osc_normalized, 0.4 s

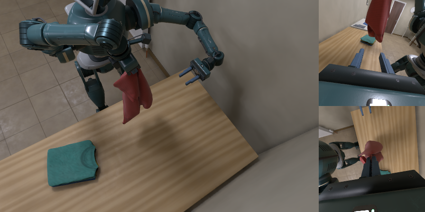R 445 -41 1377, -1 31 -95, 100 1 0, 3. L 446 245 1099, 2 -98 -17, -100 -2 0, 45. Base. Camera 846 -243 2010, -33 29 -90, 53 85 8

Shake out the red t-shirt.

[0.000, 0.000, 0.000, 0.000, 0.000, 0.000, 0.90, 0.000, 0.000, 0.000, 0.000, 0.000, 0.000, 0.18, 0.000, 0.000, 0.000]
